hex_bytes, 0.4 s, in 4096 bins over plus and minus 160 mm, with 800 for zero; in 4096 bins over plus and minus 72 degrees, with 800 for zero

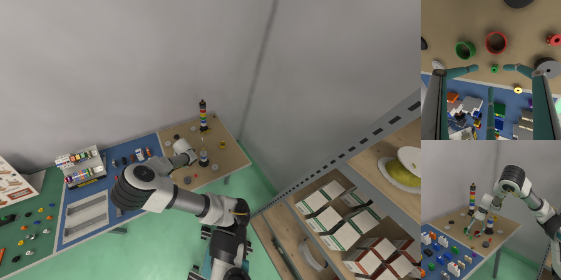R -223 890 463, -26 95 17, -9 15 -98, 68, tips 0 -41 199, 35 20 200, -35 20 200. Base. Head -74 53. Camera 948, 0 80 60, 100 0 0

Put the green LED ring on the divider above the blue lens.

7F77FF7FC800800800B7780088F80077C7B27FF8847B27FF800800800800800
